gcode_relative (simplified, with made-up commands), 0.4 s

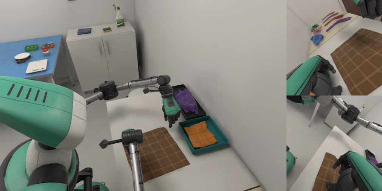R 396 28 106, 0 -1 -100, 3 100 -1, 24, tips 15 20 124, 15 74 125, 6 43 74, -10 40 66, -21 39 60. L 622 135 93, 0 0 -100, -6 100 0, 23, tips 16 -21 125, 16 -73 125, 6 -44 74, -10 -40 66, -21 -39 60. Base. Camera 374 -477 802, 16 76 -63, 97 -24 -5

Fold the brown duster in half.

T1 G91 G1 X-0.1 Y3.9 Z-28.9 A-0.1 B0.1 C3.7 S25.0
T2 G91 G1 X6.2 Y-42.3 Z-23.6 A0.0 B0.3 C1.7 S24.3
T2 M100 (thumb) -1.0 6.9 0.9
T2 M100 (index) -1.7 -6.4 0.8
T2 M100 (middle) 0.0 0.2 1.5
T2 M100 (ring) 0.0 -1.0 2.0
